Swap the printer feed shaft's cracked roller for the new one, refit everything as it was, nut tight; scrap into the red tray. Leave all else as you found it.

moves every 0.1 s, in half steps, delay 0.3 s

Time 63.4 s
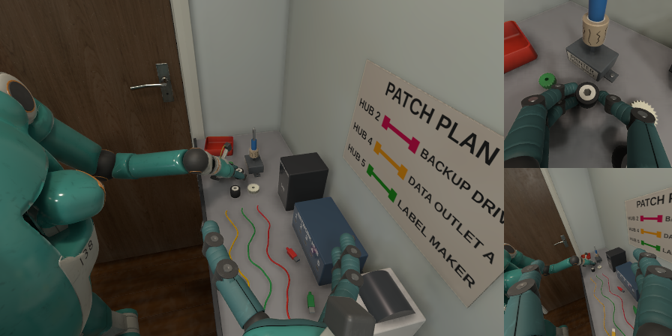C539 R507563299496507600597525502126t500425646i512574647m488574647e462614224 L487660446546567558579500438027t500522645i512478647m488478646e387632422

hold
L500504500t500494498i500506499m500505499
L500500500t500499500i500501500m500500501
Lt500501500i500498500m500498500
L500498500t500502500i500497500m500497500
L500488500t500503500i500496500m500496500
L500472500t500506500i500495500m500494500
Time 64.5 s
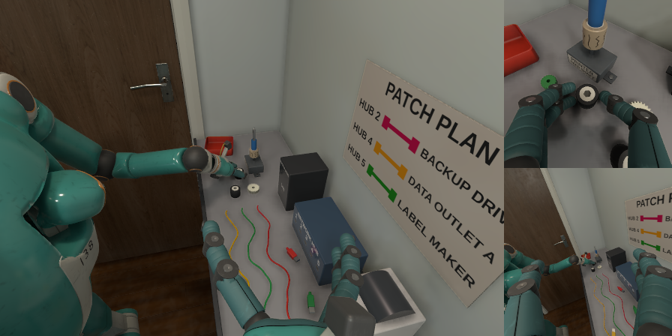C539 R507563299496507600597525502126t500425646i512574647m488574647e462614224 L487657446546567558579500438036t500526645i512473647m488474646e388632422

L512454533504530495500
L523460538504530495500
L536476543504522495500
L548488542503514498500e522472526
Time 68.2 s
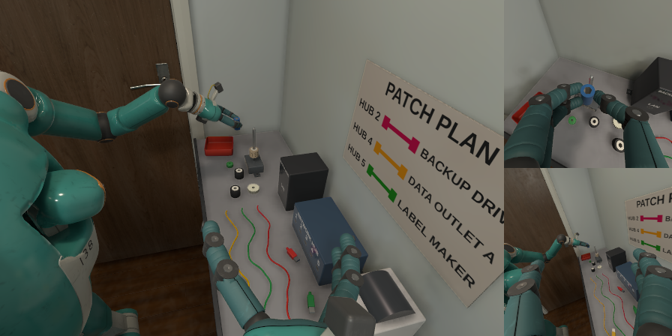C539 R507563299496507600597525502126t500425646i512574647m488574647e462614224 L484615453565562544556500417013t500515646i512485647m488485646e381613444

L471598486e443528461
L478596488e455526462
L487588492e469524468
L495568496e483516475
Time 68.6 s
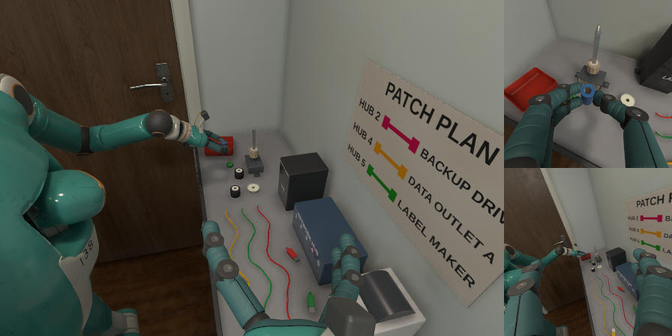C539 R507562299496507600597525502126t500425646i512574647m488574647e462614224 L473638447565562544556500417013t500515646i512485647m488485646e363623435

L497548499e490512482
L500522500499500498500e497504492
Le499502498
hold
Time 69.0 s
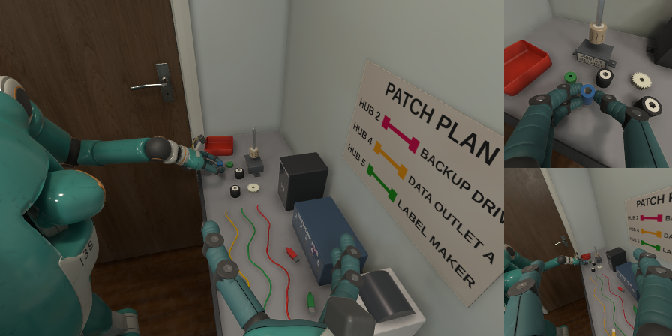C539 R507563299496507600597525502126t500425646i512574647m488574647e462614224 L470654446565562544556501417013t500515646i512485647m488485646e359626430

hold
L501504502501500502500
L503510501501500504500
L502514499
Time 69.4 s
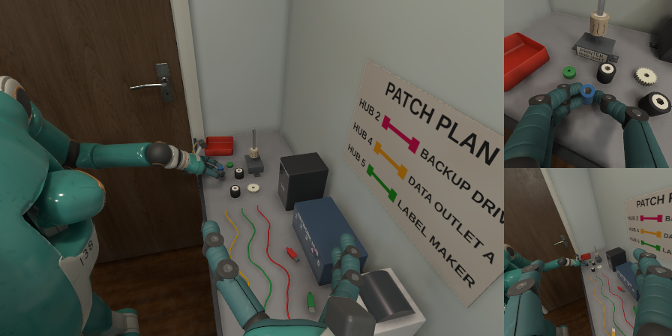C539 R507563299496507600597525502126t500425646i512574647m488574647e462614224 L470657446566561544556500417013t500515646i512485647m488485646e358627429

L502512499
L500508500
Lt500491497i500510496
hold
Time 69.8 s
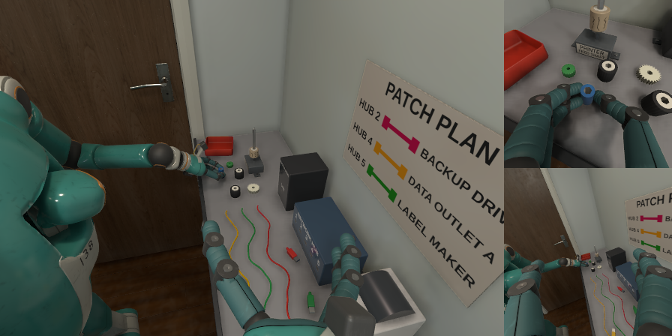C539 R507563299496507600597525502126t500425646i512574647m488574647e462614224 L471659446565562544556501417013t500515646i512485647m488485646e359627428

hold
L497504499t500493498i500507497m500503499
L497500499t500498499i500502499m500501500
Lt500501500i500499500m500499500
L501498502t500502500i500498500m500498500
L501484502t500503500i500497500m500497500
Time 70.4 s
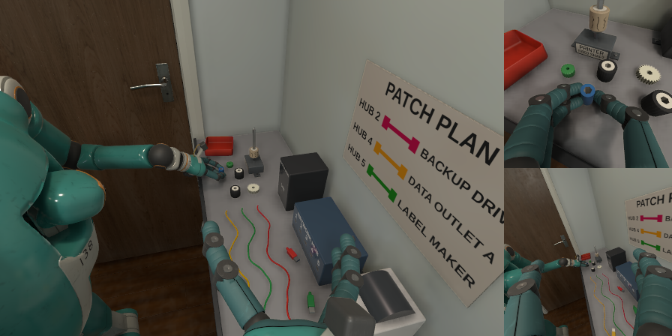C539 R507563299496507600597525502126t500425646i512574647m488574647e462614224 L471659446565562544556501417013t500516646i512485647m488485646e359627428

L501466502t500504500i500496500m500495500
L508446504499504503500t500512500i500489500m500488500
L518438512497508507500t500515500i500485500m500485501e528466546
L534454525493516514500
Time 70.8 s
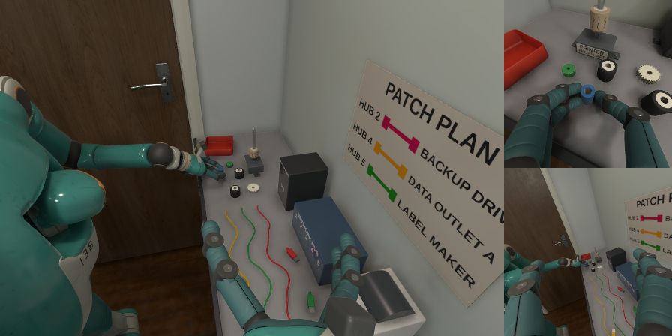C539 R507563299496507600597525502126t500425646i512574647m488574647e462614224 L471656446564563544556501417019t500519646i512482647m488483646e359627429

L551474536490524521500m500493500
L562488542488526525500
L571490544487526523500
L576494541490520517500
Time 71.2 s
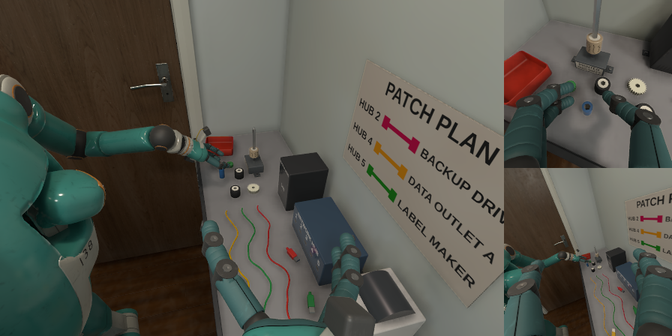C539 R507563299496507600597525502126t500425646i512574647m488574647e462614224 L476646450563569536548502412047t500533646i512469647m488469647e368618441

L578498537492514510500
L564504524e569480502
L546506515499502503500
L523504509
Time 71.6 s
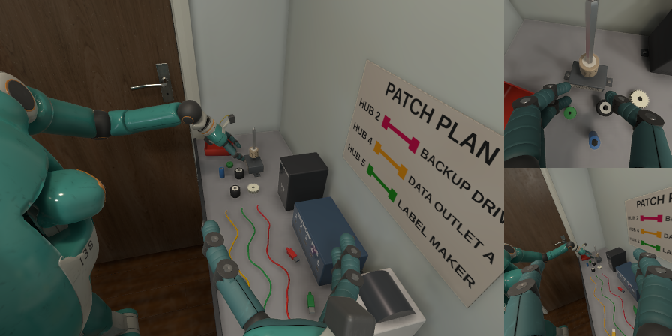C539 R507563299496507600597525502126t500425646i512574647m488574647e462614224 L491645458557580520533501406050t500534646i512467647m488467647e387609447

L508500502
hold
hold
Lt500495500i500505500m500504500
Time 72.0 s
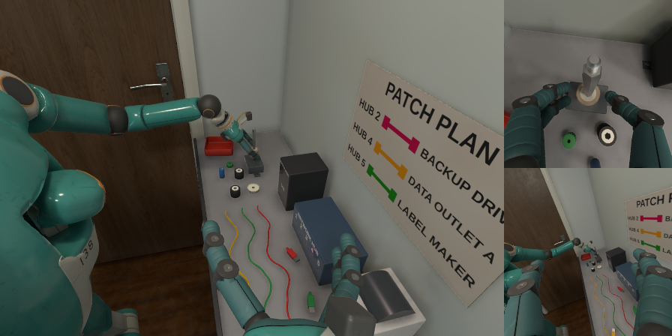C539 R507563299496507600597525502126t500425646i512574647m488574647e462614224 L500645461555581518531500405050t500534646i512467647m488467647e393607446

L500500500500498500500t500494500m500505500
Lt500494500i500506500m500505500
L500500500500500500500t500494500i500506500m500505500
Lt500494500i500506500m500505500
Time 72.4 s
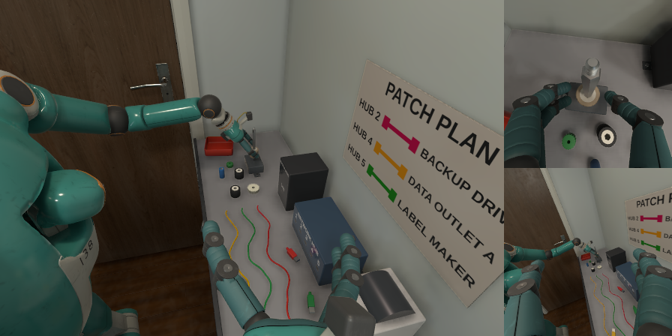C539 R507563299496507600597525502126t500425646i512574647m488574647e462614224 L500645461555581518531500405044t500531646i512470647m488470647e394607446

Lt500494500i500506500m500505500
Lt500494500i500506500m500505500
L500498500t500499499i500506499m500505500
L500486500i500501499m500505500
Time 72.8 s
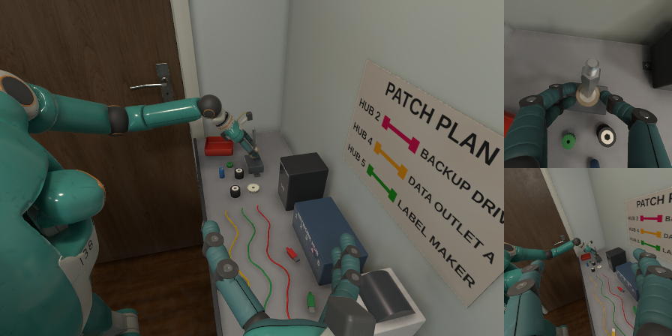C539 R507563299496507600597525502126t500425646i512574647m488574647e462614224 L500645461556581518531500405032t500525646i512476647m488475647e394607446

L500468500t500494498i500504499m500502499
L500444500t500488496i500506498m500504498
L500422500t500483495i500511497m500507497
L500412500m500509497
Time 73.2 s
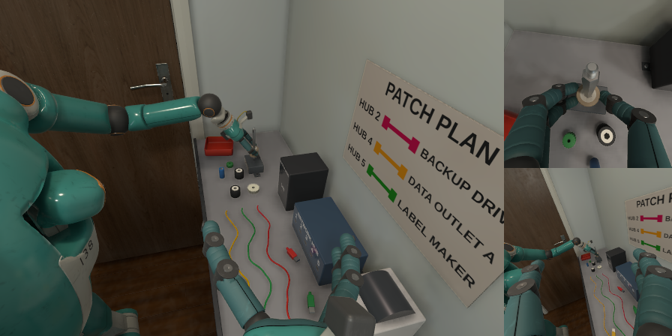C539 R507563299496507600597525502126t500425646i512574647m488574647e462614224 L500643461555581518531500405029t500524646i512478647m488479647e394607446

L500408500
L498410501i500512496m500510497
L497416502e512458518
L487436513500496500500
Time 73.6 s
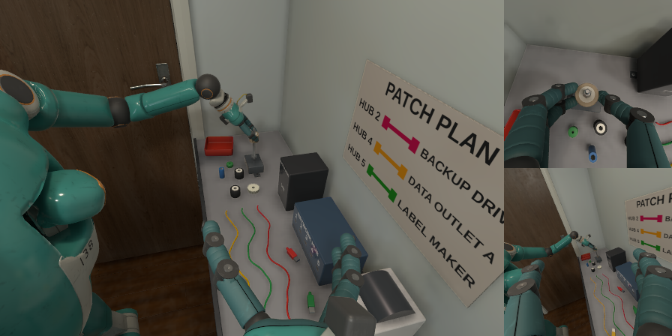C539 R507563299496507600597525502126t500425646i512574647m488574647e462614224 L500627461556581518531500405026t500521645i512478647m488478646e396602449

L475460524500490500500
L454484543500480500500
L435504561500472500500
L428522568500468500500
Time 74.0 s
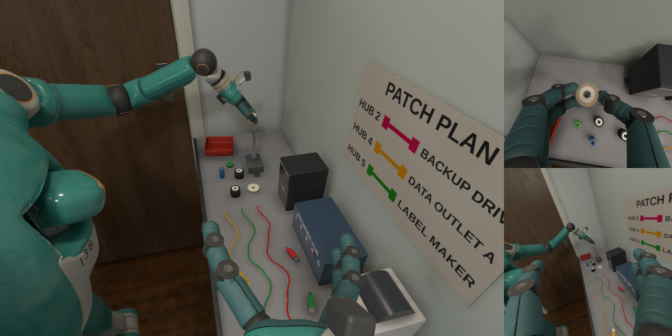C539 R507563299496507600597525502126t500425646i512574647m488574647e462614224 L497610464555581520535500406026t500521645i512478647m488478646e397593453

L429536567500466500500
L436556560500464500500
L444570552500464500500
L454582543500466500500e463530489
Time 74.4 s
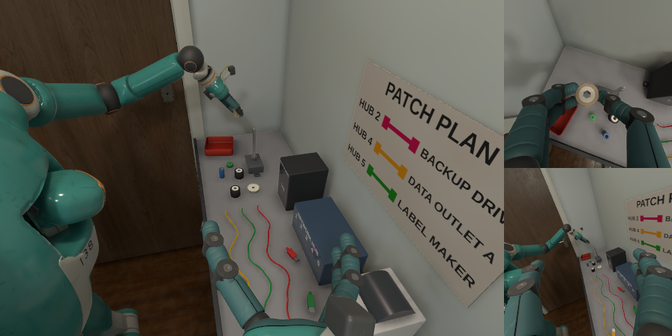C539 R507563299496507600597525502126t500425646i512574647m488574647e462614224 L484613476550581531552500415026t500521645i512478647m488478646e388593455

L462586537500470500500e473530485
L472588526500478500500e482534481
L482582517500486500500e489534481
L493566507500492500500e494528484
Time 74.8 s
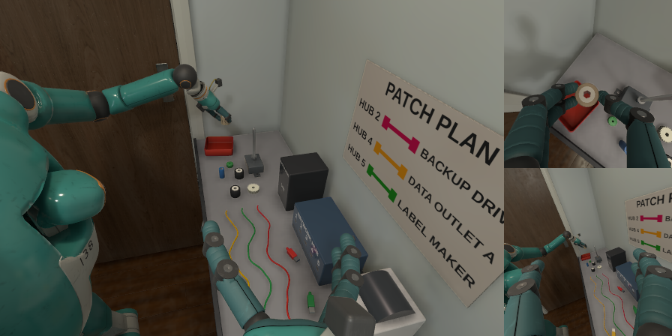C539 R507563299496507600597525502126t500425646i512574647m488574647e462614224 L472631488540581543574500433026t500521645i512478647m488478646e377601453

L497544502
L500520500
hold
hold
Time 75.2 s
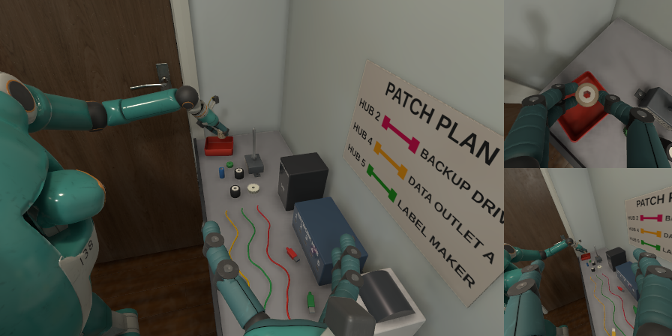C539 R507563299496507600597525502126t500425646i512574647m488574647e462614224 L469644490537581546579500438026t500521645i512478647m488478646e375606450

hold
L503518501
L503536501
L500548500
L500546500
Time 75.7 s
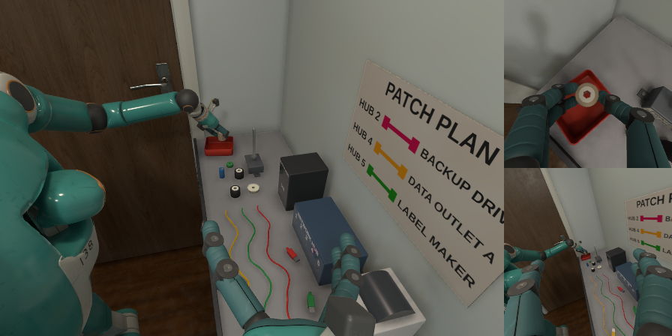C539 R507563299496507600597525502126t500425646i512574647m488574647e462614224 L469646490537581546579500438026t500521645i512478647m488478646e375607449

L500536500
L500524500
L500512500
hold
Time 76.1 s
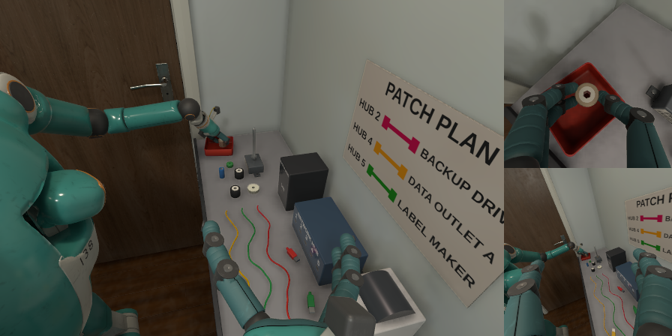C539 R507563299496507600597525502126t500425646i512574647m488574647e462614224 L469655490536581546579500438026t500521645i512478647m488478646e375610447

hold
L500502500t500490497i500509498m500507498
L500500500t500497499i500503499m500502499
Lt500501500i500499500m500499500
L500498500t500502500i500498500m500498500
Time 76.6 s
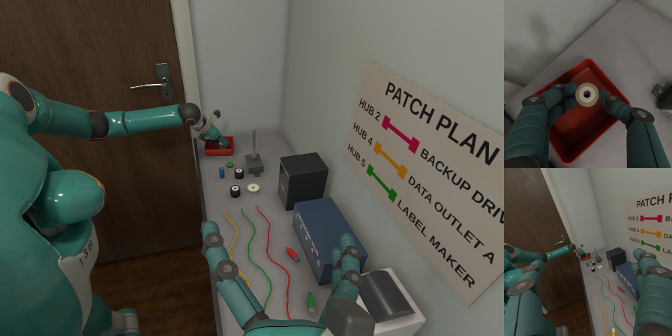C539 R507563299496507600597525502126t500425646i512574647m488574647e462614224 L470658490536581546579500438027t500522646i512478647m488478646e376612446

L500486500t500503500i500497500m500497500
L499472498t500504500i500496500m500496500e496484512
L502454492502502499500t500506500i500495500m500495501
L504446481
L509460456503506498500
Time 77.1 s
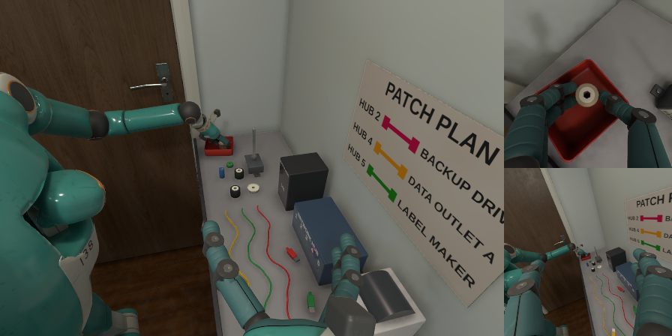C539 R507563299496507600597525502126t500425646i512574647m488574647e462614224 L469656490536581546579500438032t500525646i512475647m488475646e376611446

L515480429506510494500m500499500
L519496410506510494500e494522484
L521498402507512493500e500524483
L521500399507512493500e503528479
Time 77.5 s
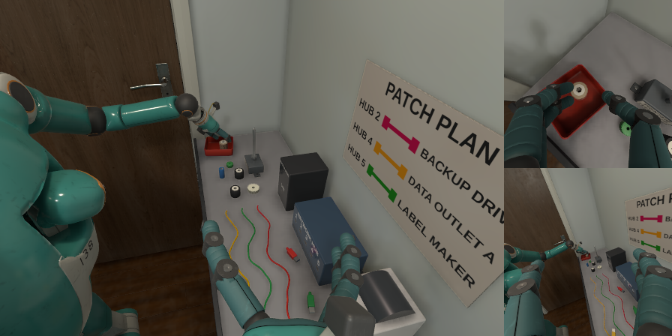C539 R507563299496507600597525502126t500425646i512574647m488574647e462614224 L471647483539579546576500435041t500530646i512471647m488471647e375609448

L520504400507512493500e507530474
L522504401506512491500e512530471
L521506399506514491500e513532469
L522508401507514493500e516534467
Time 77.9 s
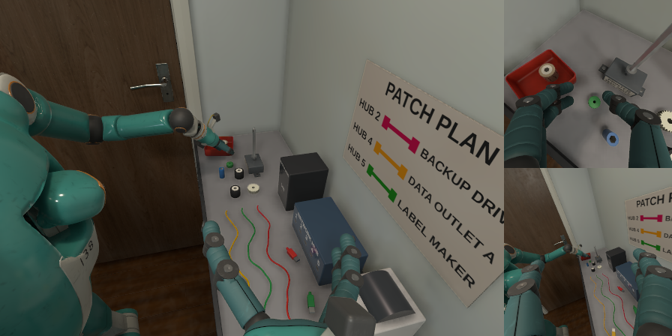C539 R507563299496507600597525502126t500425646i512574647m488574647e462614224 L476646460549574547570500428042t500530646i512471647m488471647e375616443

L521510402507512493500e520532465
L520508405506512494500e521530464
L519512410506512494500e521528464
L515510432504508495500e517522472
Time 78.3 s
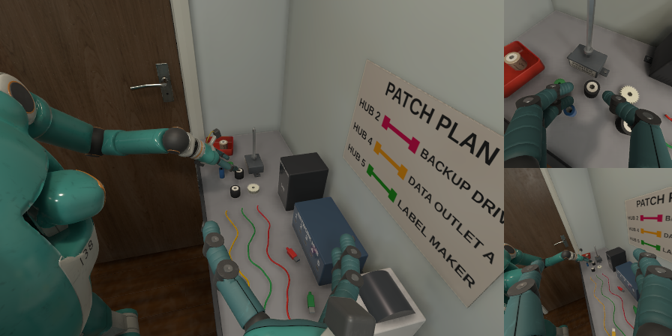C539 R507563299496507600597525502126t500425646i512574647m488574647e462614224 L480647441556569546563500423042t500530646i512471647m488471647e377621438

L510504457502506496500e510512483
L505502479
hold
hold
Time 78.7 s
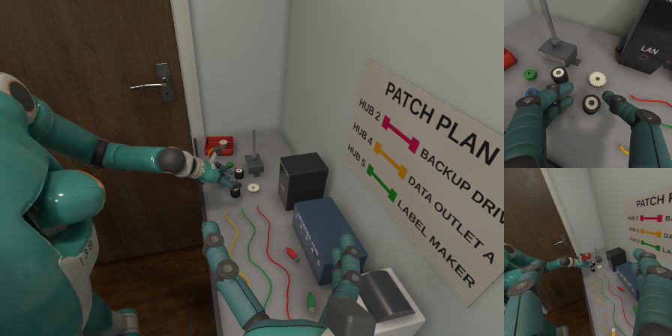C539 R507563299496507600597525502126t500425646i512574647m488574647e462614224 L484649424562565544558500418042t500530646i512471647m488471647e382627430

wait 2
L499512503t500501500i500499500m500499500
L498524504
L497536502e483516482
L498538501e482522469
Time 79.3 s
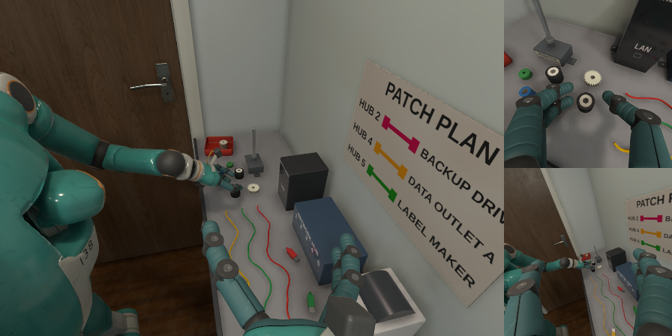C539 R507563299496507600597525502126t500425646i512574647m488574647e462614224 L485649422563564543557500418042t500530646i512471647m488471647e382628429

L500532500e486518476
L500520500
L500514500
hold
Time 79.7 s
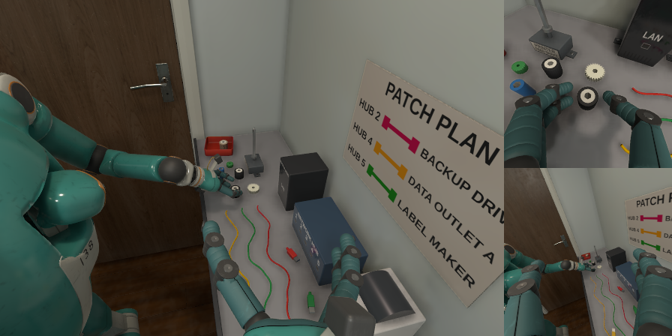C539 R507563299496507600597525502126t500425646i512574647m488574647e462614224 L484656423563565543557500418043t500531646i512470647m488470647e379631426

hold
hold
L500500500500498500500t500494500i500506500m500505500
hold
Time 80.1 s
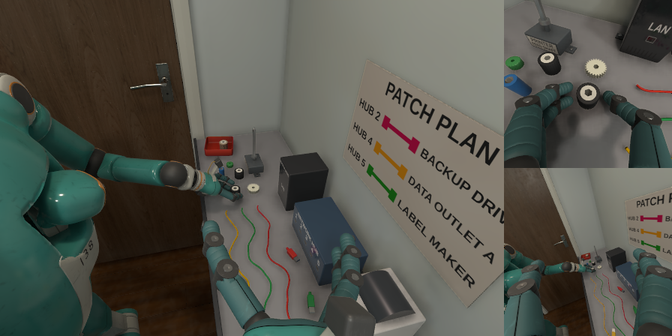C539 R507563299496507600597525502126t500425646i512574647m488574647e462614224 L484659423563564543557500418043t500531646i512470647m488470647e378632424

Lt500494500i500506500m500505500
L498500501500502500500t500494500i500506500m500505500
Lt500494500i500506500m500505500
L500498500t500499500i500501500m500505500
L500482500t500496499i500504499m500502499
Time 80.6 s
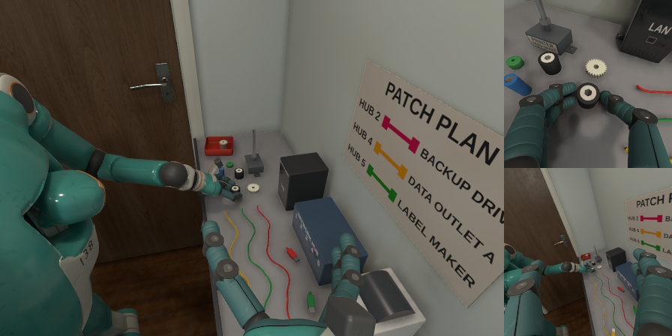C539 R507563299496507600597525502126t500425646i512574647m488574647e462614224 L484659423563564544557500418032t500525646i512476647m488475647e378632424

L501462502t500491497i500507497m500505498
L502432506t500486495i500511496m500508497e518484519
L505408511500504500500t500485494i500511496m500510497e527474533
L513400530500508500500i500511497e527464544
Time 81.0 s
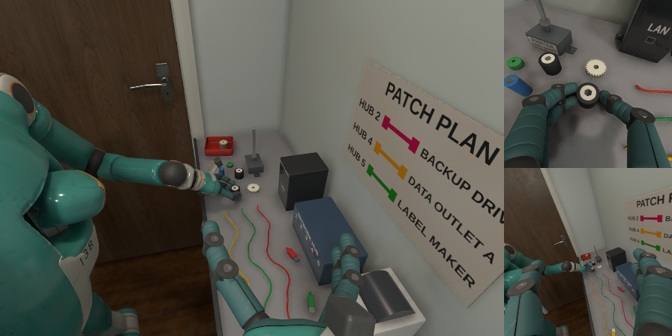C539 R507563299496507600597525502126t500425646i512574647m488574647e462614224 L484658423563565543557500418029t500524646i512477647m488478647e378631424

L519406550501514502500t500486495m500510497e521456553
L524406561502516499500e517446558
L525410565500518500500e513440559
L528416573500518500500e511438555
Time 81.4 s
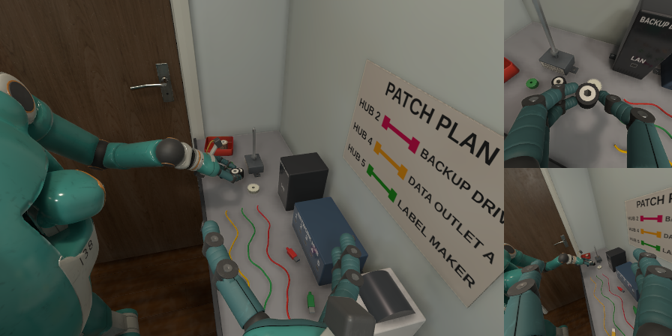C539 R507563299496507600597525502126t500425646i512574647m488574647e462614224 L486638428565564541553500415027t500522645i512478647m488478646e384624434

L530428581500520500500
L535452587500520500500
L536472594500518500500
L530492576500512500500
